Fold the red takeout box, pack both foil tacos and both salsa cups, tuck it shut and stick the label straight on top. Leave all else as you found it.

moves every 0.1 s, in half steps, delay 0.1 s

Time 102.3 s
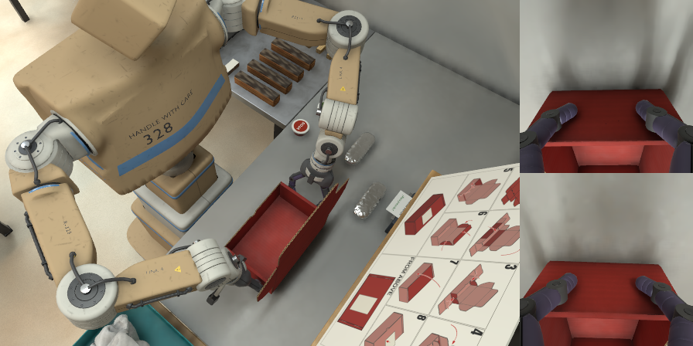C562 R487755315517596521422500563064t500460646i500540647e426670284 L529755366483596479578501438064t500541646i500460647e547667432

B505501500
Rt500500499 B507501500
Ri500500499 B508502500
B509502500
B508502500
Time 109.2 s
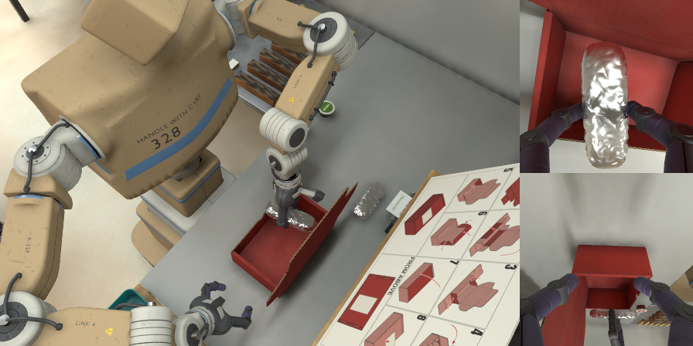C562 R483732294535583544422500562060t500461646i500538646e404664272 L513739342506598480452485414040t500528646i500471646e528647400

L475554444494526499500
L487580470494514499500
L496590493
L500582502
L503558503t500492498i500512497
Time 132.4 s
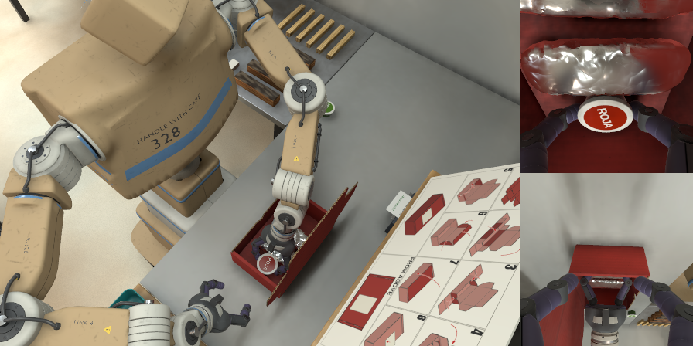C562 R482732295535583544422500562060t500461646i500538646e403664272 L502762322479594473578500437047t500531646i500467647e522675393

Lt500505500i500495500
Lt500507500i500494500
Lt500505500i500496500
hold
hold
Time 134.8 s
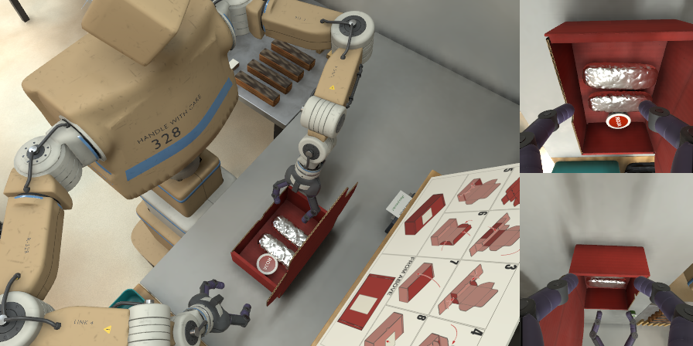C562 R482732295535583544422500562060t500461646i500538646e403664272 L520739357481595476579499438070t500544646i500457646e551657427

L546498605
L541500603506500499500e520494588
L540504604506500499500e514492591
L535506603
L531510604504500499500
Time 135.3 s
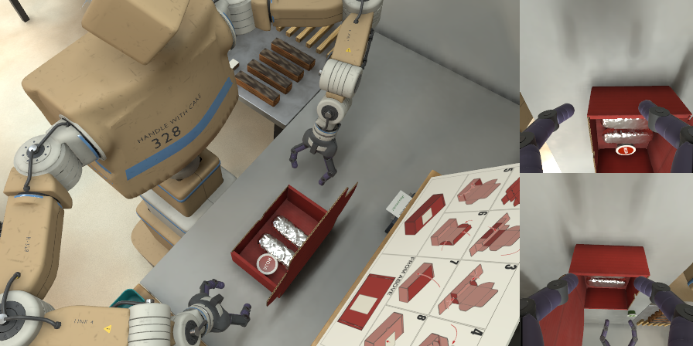C562 R482732295535583544422500562060t500461646i500538646e403664272 L532739385484596479579499439070t500544646i500457646e556656453

L529512604505500497500
L527512605505500497500
L525512603
L525514603504498499500
L525514603505498497500
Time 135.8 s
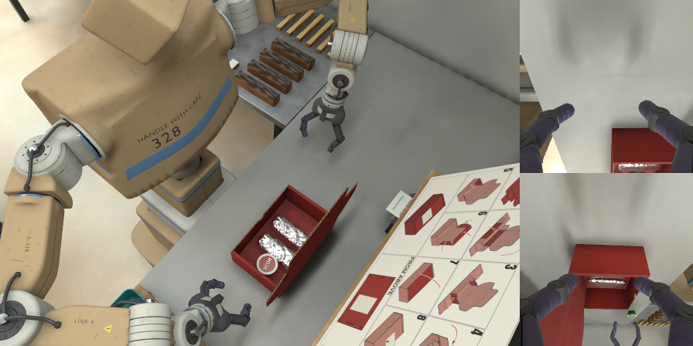C562 R482732295535583544422500562060t500461646i500538646e403664272 L541743413486597481579500439070t500544646i500457646e551660480

L525514603
L525514603503500497500
L525514601505500497500
L525512601
L521510585503500497500
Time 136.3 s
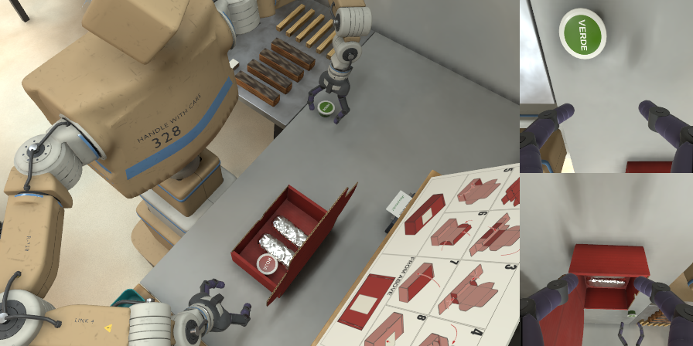C562 R482732295535583544422500562060t500461646i500538646e403664272 L548748441488598484580500440070t500544646i500457646e538666502

L517508568
L509504539
hold
hold
hold
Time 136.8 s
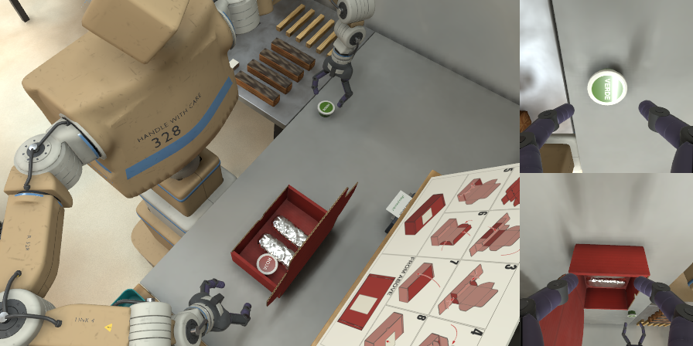C562 R482732296535583543422500562060t500461646i500538646e403664272 L552749453489598485580500440070t500544646i500457646e533668507

hold
hold
L498496498
L499496496
hold
hold
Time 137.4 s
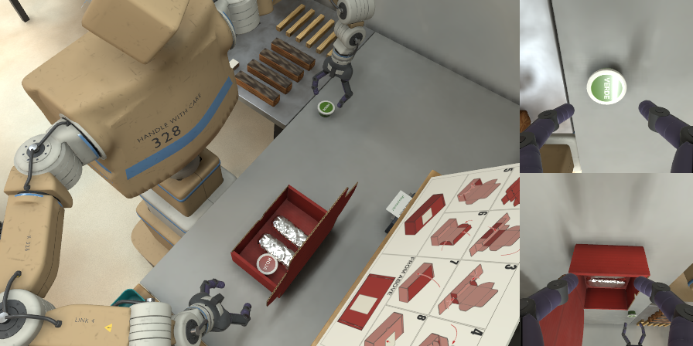C562 R482732295535583543422500562060t500461646i500538646e403664272 L552749452489598486580500440070t500544646i500457646e534667507

L496498501
hold
L498514500
L498544500
L498560502502498500500t500495500i500505500
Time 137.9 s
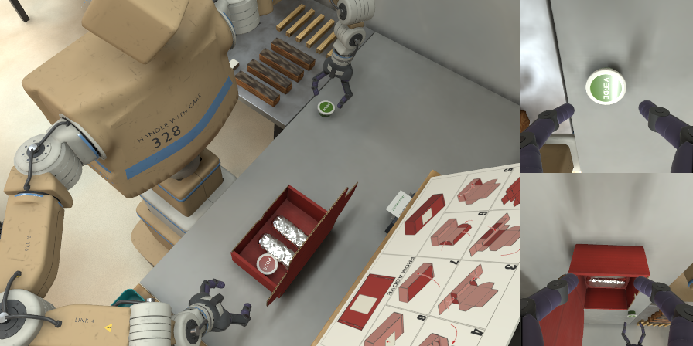C562 R482732295535583543422500562060t500461646i500538646e403664272 L552752452489598486580500440070t500544646i500457646e534668506

L498556502
L498538500500500498500t500495500i500505500
L498516500t500495500i500505500
Lt500495500i500505500
Lt500495500i500505500
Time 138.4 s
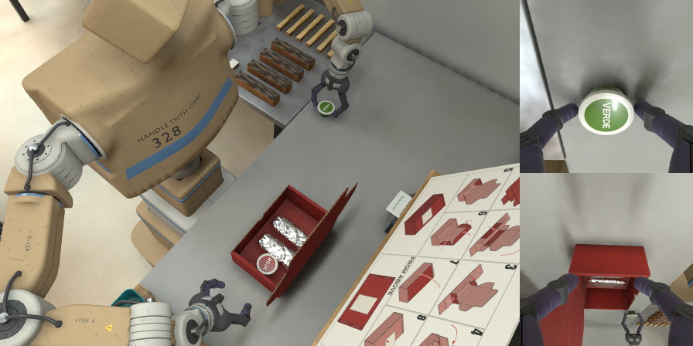C562 R482732295535583543422500562060t500461646i500538646e403664272 L552763453489598486580500440057t500536646i500463646e536669504

Lt500495500i500505500
Lt500495500i500505500
Lt500499500i500501500
Lt500496499i500507499
Lt500492498i500514497
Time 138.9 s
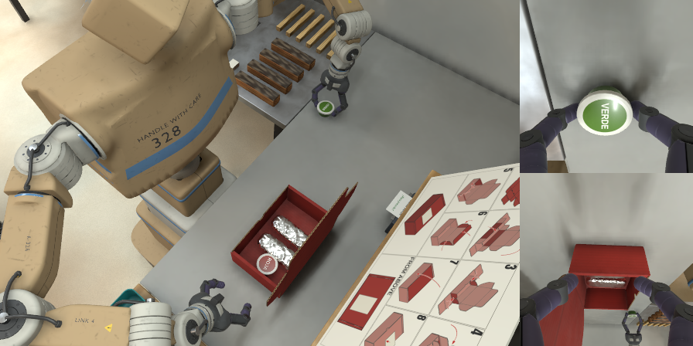C562 R482732295535583543422500562060t500461646i500538646e403664272 L552763453490598486580500440049t500532646i500467647e536669504

L498478498t500489498i500518496
L498442498t500490498i500516496
L493418487t500489498i500517496
L486414464
L482434436
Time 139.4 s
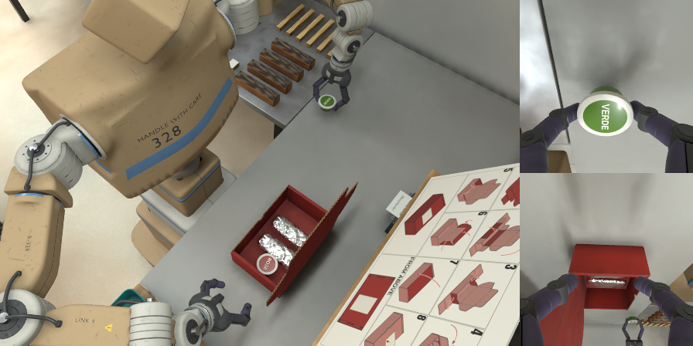C562 R482732296535583543422500562060t500461646i500538646e403664272 L551751451490598486580499440045t500530646i500469646e535667505

Re502500502 L477460413e556470436
L472480400500502502500e562468421
L469486398e558470411
L469486398e550474403
L469484398
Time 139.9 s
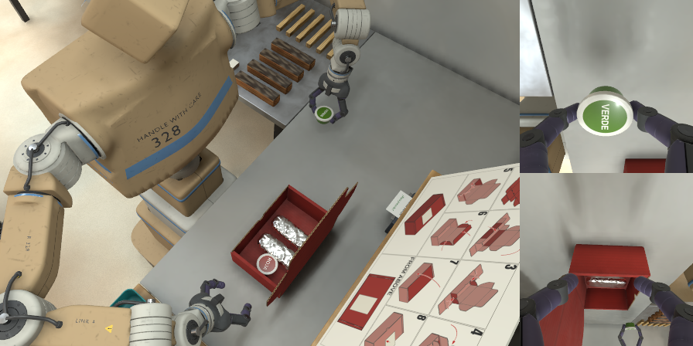C562 R482732295535583543422500562060t500461646i500538646e403665272 L545743426490599486580500440045t500530646i500469646e550659484

L470486402500502500500
L470486400
L471486398
L471488398
L471488398498502500500
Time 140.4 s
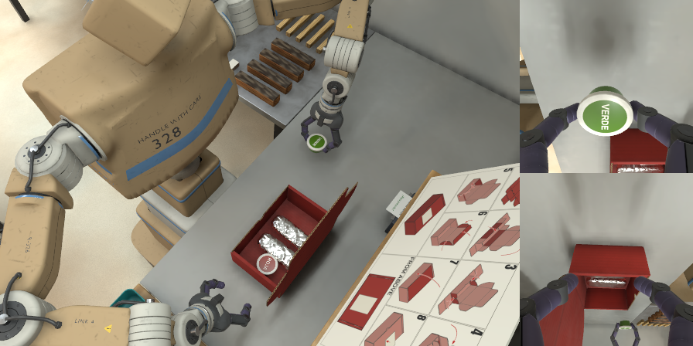C562 R482732295535583543422500562060t500461646i500538646e403665272 L537740398490599487579500439045t500530646i500469646e556655454

L472488400
L474490401e481488398
L474490401
L475490399
L475492397498502498500
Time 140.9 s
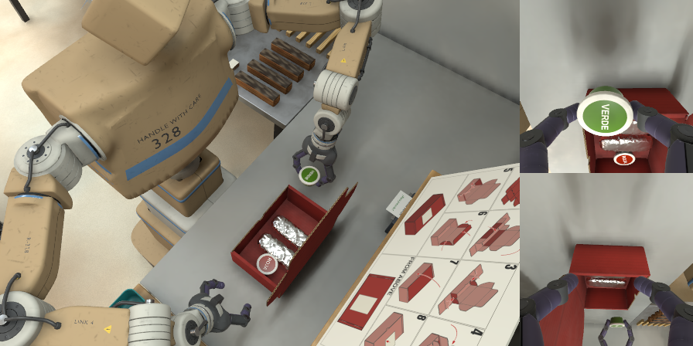C562 R482732295535583543422500562060t500461646i500538646e403664272 L529738370489599487579501438045t500530646i500469646e550653426

L480510412
L489544441
L498574472
L503588497
L507582511
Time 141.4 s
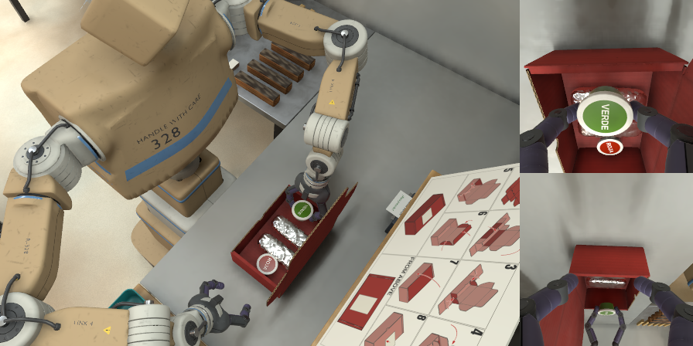C562 R482732295535583544422500562060t500461646i500538646e403664272 L525749352489599487578501437045t500530646i500469646e543662412

L507562513
L501536506
L493516497
L492504493
L497502497
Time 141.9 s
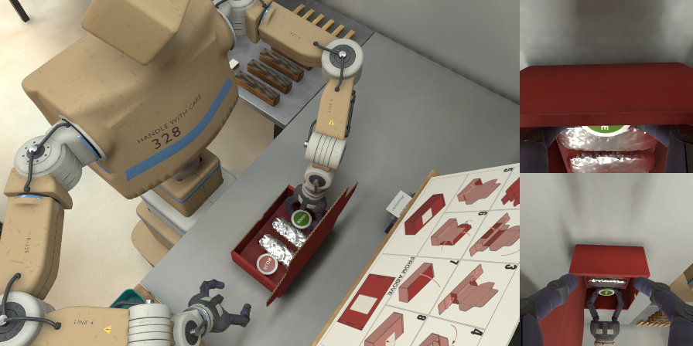C562 R482732295535583544422500562060t500461646i500538646e403664272 L525761352489598486578500437045t500530646i500469646e542669410

L500502502t500495499i500509498
L501500504t500501500i500501500
L499498504t500502500i500498500
Lt500504500i500496500
Lt500507500i500493500
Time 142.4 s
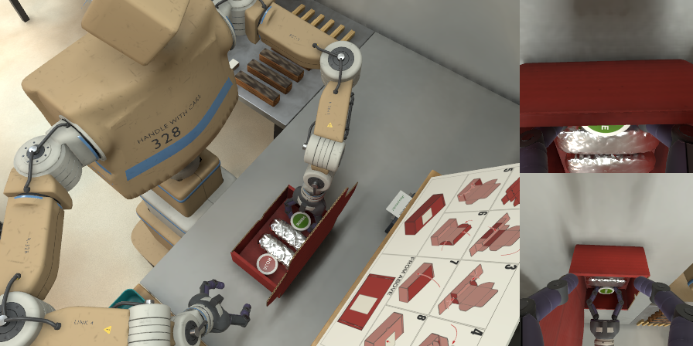C562 R482732295535583544422500562060t500461646i500538646e403665272 L525762352489598486578500437049t500532646i500467647e542669410

Lt500507500
Lt500504500i500497500
hold
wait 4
L501498506
hold
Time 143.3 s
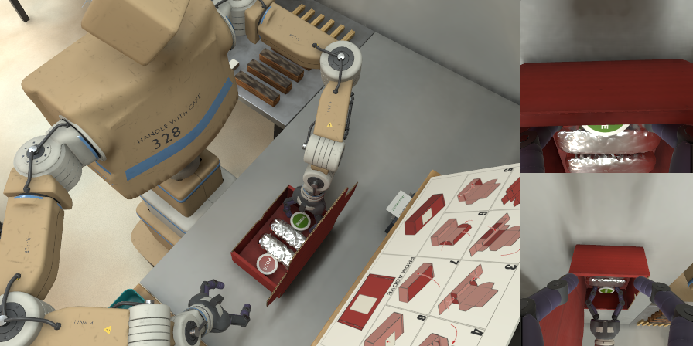C562 R482732295535583544422500562060t500461646i500538646e403665272 L525762352489598486578500437061t500539646i500461647e542669411

L499498504
hold
hold
R501500514494498501500t500501500i500499500 L498466500
R506504527488494503500t500504500i500494500 L496432499
R508508537484492502500t500501500i500499500 L496412499
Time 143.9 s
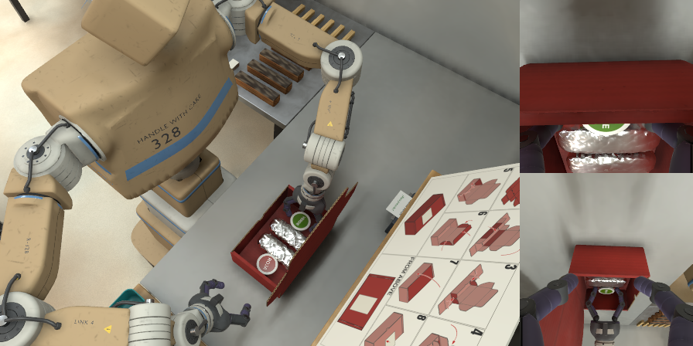C562 R482733297534584542421501561060t500462646i500538646e405664272 L525757352489598486578500438061t500539646i500461647e543665411

R510510543482492502500t500504500i500494500 L499408504500500502500t500499500i500501500e502440508
R510512547480492504500t500499500i500501500 L516418527493500508500t500496500i500506500e525450548
R512512546479490505500t500499500 L538438553485500514500t500499500i500501500
R512510546480490504500 L553460570479500517500t500495499i500507499
R512510543482492504500 L558472577478500519500t500500501i500499500
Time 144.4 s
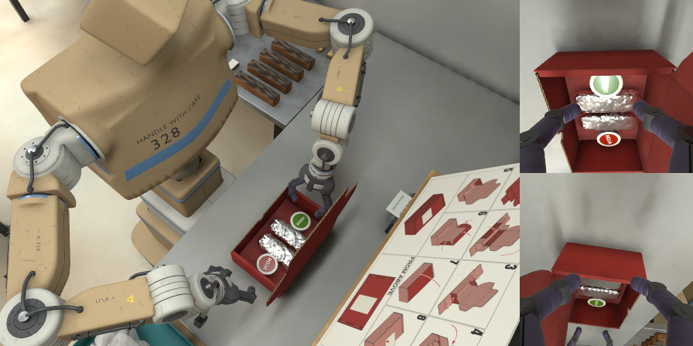C562 R485737307528592529416508553055t500463646i500535646e415663275 L530738359483596478578499438056t500537646i500464647e552656430

R508510537484492503500 L562476574476502520500t500501500
R505508532484492503500 L564476568474502520500
R504506528488494503500 L568478548474500522500t500501500i500499500
R503504522490496502500e531488511 L567478526478500519500
R501502512 L543486511486500511500
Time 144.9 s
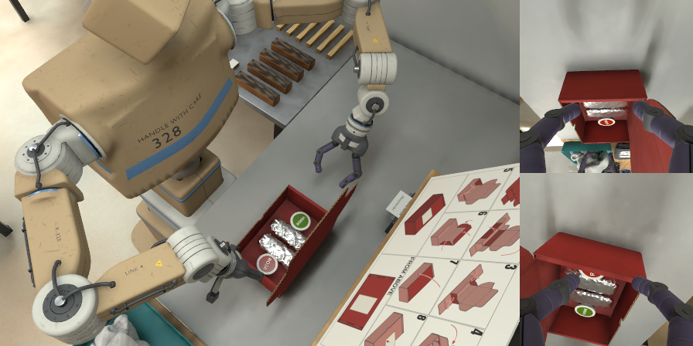C562 R487740316523596518412512547056t500463646i500536646e426661278 L548731375466584458578500437057t500537646i500464647e556661458

L513494503
hold
hold
hold
hold
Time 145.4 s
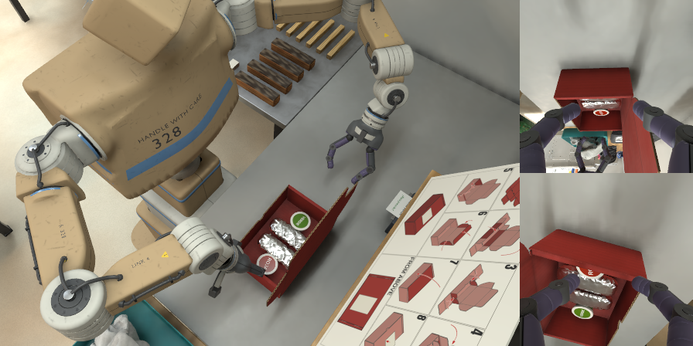C562 R488740317523596517412513546056t500463646i500536646e426661279 L552730375463581454578500437057t500537646i500464647e556661459

L496498499
L493498497
hold
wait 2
R498522502t500498500i500503500 L527492474497500503500
R498544502 L548488448493500504500
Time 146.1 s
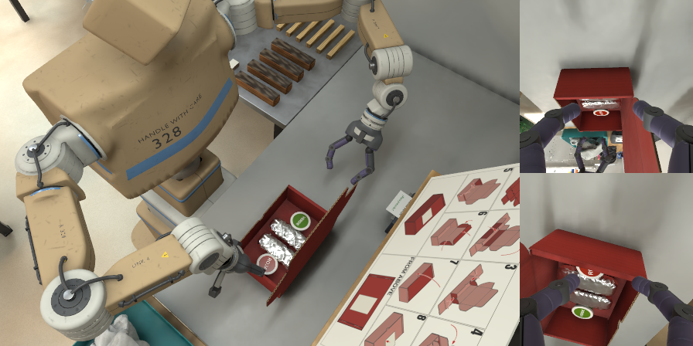C562 R488740317523596517412513546056t500463646i500536646e427662279 L552730374463581454578500437057t500537646i500464647e556661456

R500542500 L517492439
R498526498 L472494449
R492520500 L456494477500498500500
L461496507
Rt500499502 L467498518502500498500e503494524
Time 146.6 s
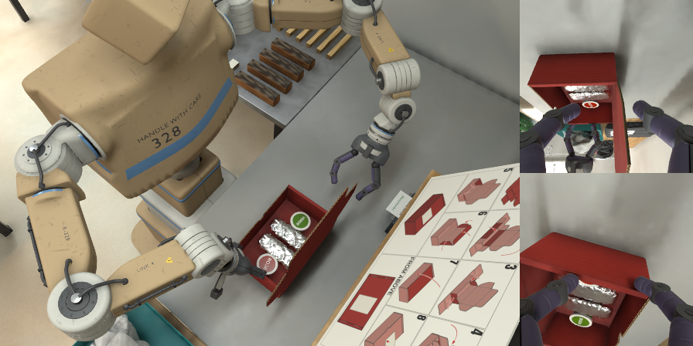C562 R488746317526595516412516546061t500461645i500538646e426665279 L551729364462579452578500438057t500537646i500464646e556662450

L469500517505500495500
L466500514509500494500t500499500
Rt500498502 L461498511511500493500
L459498507513502493500t500498500
L457500501512502491500t500497500
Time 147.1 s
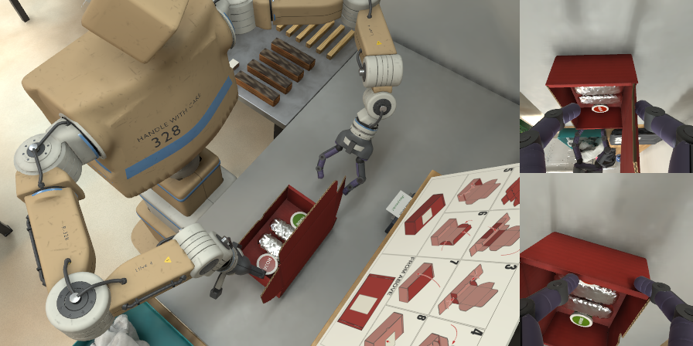C562 R488746317526595516413517546060t500462645i500538646e426665279 L543730368467584457579500438059t500539646i500464646e556659451

Rt500497502 L454504494514502489500
L452508486517502486500t500496499
R494518499t500497502 L457516475519500485500
Rt500497502 L466528467519504484500t500499500i500498500
L483544477509522475500t500501500
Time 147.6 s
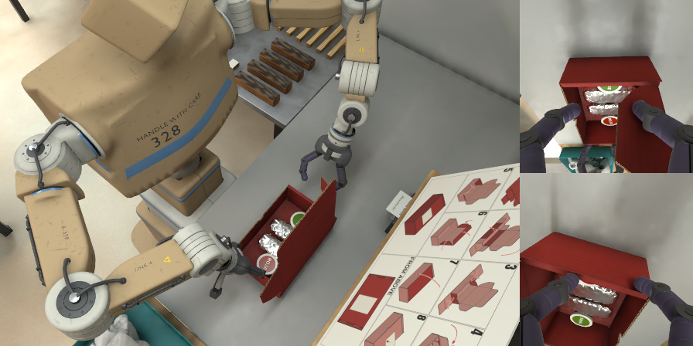C562 R488746317526595516413517546060t500462646i500538646e426665279 L532733365477593470578499438055t500536645i500464646e554656436

L499554494499538467500t500502500
Rt500496502 L502550502497528476500t500502500
L500542500t500503501
L500534500500502498500
L500526500
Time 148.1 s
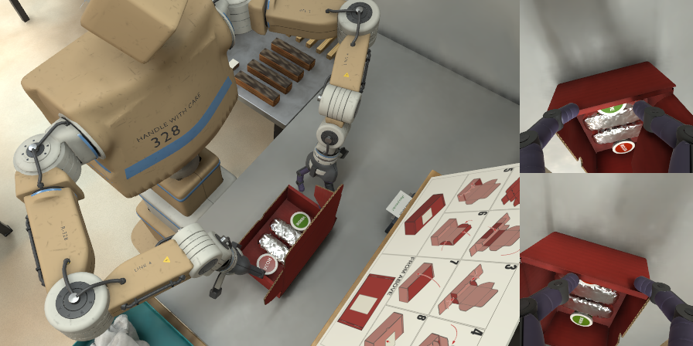C562 R488746317527595516413517546060t500462646i500538646e426665279 L532746363489596474564487424059t500538646i500462646e553661431

Rt500496501 L498522502t500503501
hold
hold
R495492495 Lt500503502i500499500
R490468490t500503500i500495500
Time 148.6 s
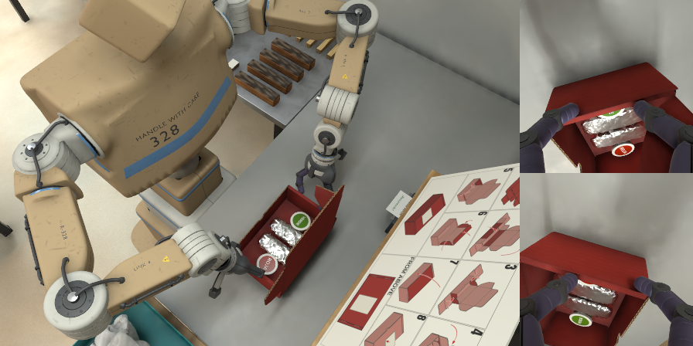C562 R488746317526595515413517546062t500460647i500538646e426665279 L532746363491595471564483425059t500538645i500462646e553661432

R485456479513506503500t500504499 Lt500504502
R476458464524514497500t500504499 Lt500506502
R472464457527520494500i500499500 L497520505t500507502
R476468456527522494500t500505499i500494499 Lt500507502i500501500
R478468456527520494500t500504500i500499500 Lt500507502
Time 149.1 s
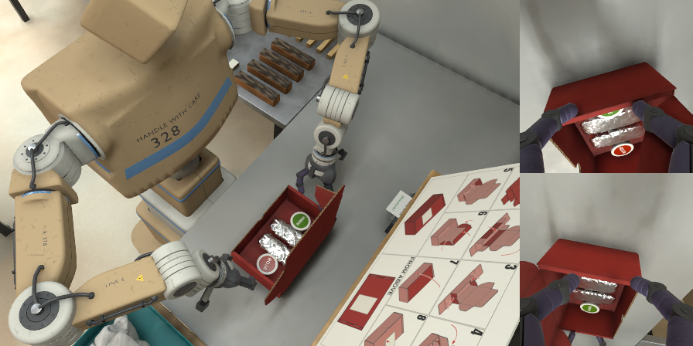C562 R482737309530591528419509557054t500463646i500534646e409664273 L532746363491595471564483425059t500537645i500461646e553661432

R484468456525520492500t500503500i500495500 Lt500508502
R497470448523520493500i500502501
R516472443521516491500 Lt500508503
R541476436517512492500 Lt500509503i500501501
R561480433510510492500i500501500
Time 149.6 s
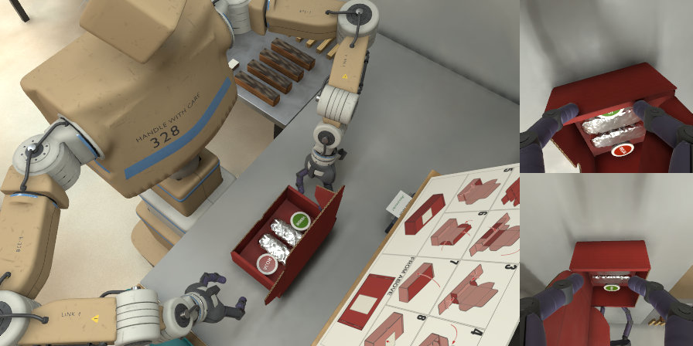C562 R483729295542581541430500571049t500467646i500533647e401665272 L532746363491595471564483425059t500537646i500461646e553661433

R574482436507508492500 Lt500509502
R575486442505508493500
R573490451501508496500 Lt500510501
R566492463498508498500 Li500500499
R544494494 Lt500511501
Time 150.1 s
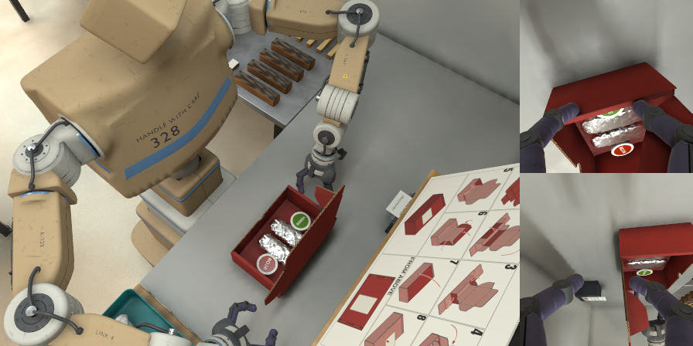C562 R502725279549576542435500576049t500467646i500533647e421663276 L532746363491595471564483425059t500537646i500462647e553661433

R514500528498502500500
R490500539
R477498536 Lt500511502
R478496538499498496500
R481496545499494494500
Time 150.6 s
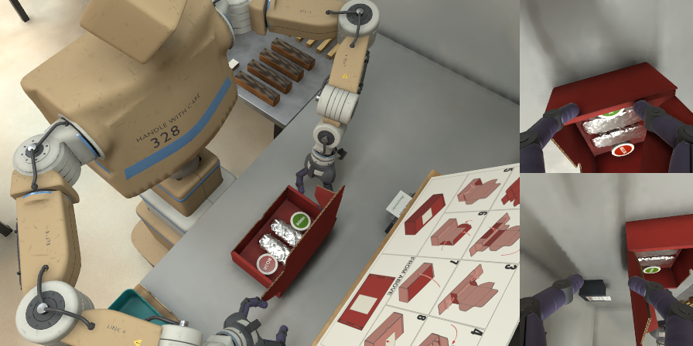C562 R502725285550577541436501577047t500467646i500531646e414665274 L532746363491595471564483425059t500538646i500462646e553661433

R489490552498486484500i500504501e463512490 Lt500512501i500499500
R500486555499478476500e468512495
R508482556499470469500i500504501
R514480554500460465500 Lt500506501i500501500
R526480552497436468500 Lt500498500i500507499
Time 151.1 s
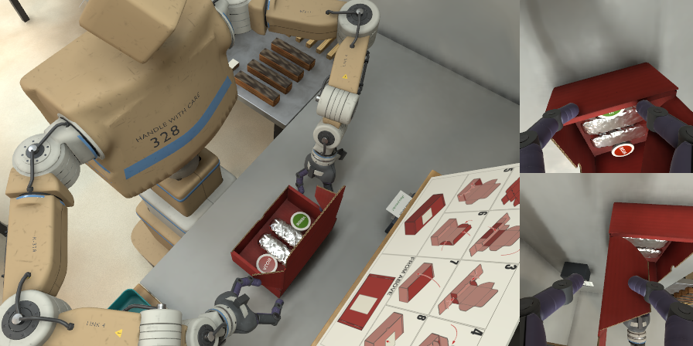C562 R502722298555567550424516563048t500467646i500532647e408668273 L532746363491595471564483425062t500541646i500462646e553661432

R531482548491424469500i500504500 Lt500496500
R512494544494454462500 Lt500495500
R478508540500492455500i500502500 Li500506500
R459516530504500452500 Lt500498501i500504500
R462520523502492454500i500499500 Lt500499501i500502500
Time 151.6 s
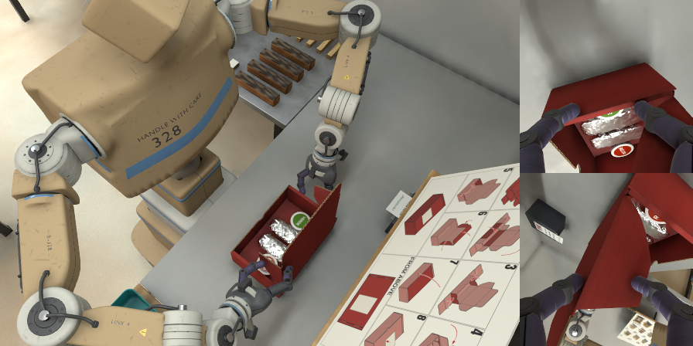C562 R503721310554551567418548530054t500466646i500536647e406675273 L533746363491595471563483424058t500539645i500464646e553661432

R470526523499486459500t500506499i500493499 Li500501500
R474530522495482460500i500493499 Lt500499501i500500501
R476536520493482461500i500493499
R477538517490484463500 Li500499500
R480536513483482469500i500497500
